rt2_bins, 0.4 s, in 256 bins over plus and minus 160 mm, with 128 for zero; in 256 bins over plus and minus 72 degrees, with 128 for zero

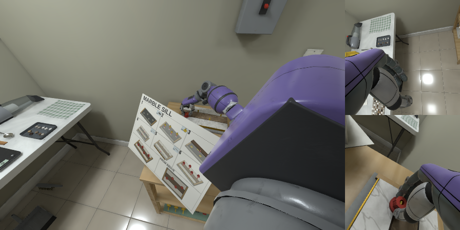R 440 -566 46, -1 -1 -100, 93 36 -1, 19, tips 15 29 124, 24 63 126, 7 63 125, -10 40 67. L 559 293 503, -37 21 -91, -79 44 42, 30, tips 15 -24 125, 23 -69 125, 6 -69 125, -10 -40 66. Base. Head -49 41. Camera 122 -63 549, 50 -56 -66, -75 -66 0

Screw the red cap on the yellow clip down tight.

0 128 129 128 128 128 51 248 129 136 125 127 125 127 127 124 126 128 128 126 128 128 128 128 128 128 176 128 128 128 128 128 128 128 128 128 128 128 128 128 128 128 128 128
